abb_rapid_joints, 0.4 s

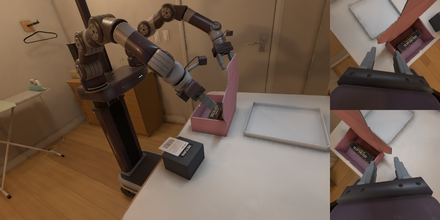R joints 13 43 22 57 48 47 90, 659 -201 211, 42 46 -78, 73 -69 -1, 50. L joints 12 48 8 68 50 45 87, 658 195 216, 42 -46 -78, -74 -67 0, 51. Torso joints 789. Base. Camera 828 -715 502, -50 72 -48, 86 47 -18
T_ROB_R: MoveAbsJ [12.9,42.8,22.3,57.3,47.7,46.8,90.1], vmax, fine, tool0;
T_ROB_R: g_MoveTo 50.0;
T_ROB_L: MoveAbsJ [12.2,47.8,8.5,68.3,49.5,45.2,87.0], vmax, fine, tool0;
T_ROB_L: g_MoveTo 50.6;
Set_torso [789.1];
Set_base [0.0,0.0,0.0];

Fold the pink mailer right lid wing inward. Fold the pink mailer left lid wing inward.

T_ROB_R: MoveAbsJ [12.0,49.9,17.3,50.4,44.3,49.9,94.8], vmax, fine, tool0;
T_ROB_L: MoveAbsJ [11.4,54.6,4.6,60.0,45.5,48.5,92.9], vmax, fine, tool0;
T_ROB_L: g_MoveTo 50.5;
Set_base [-0.2,0.0,0.0];
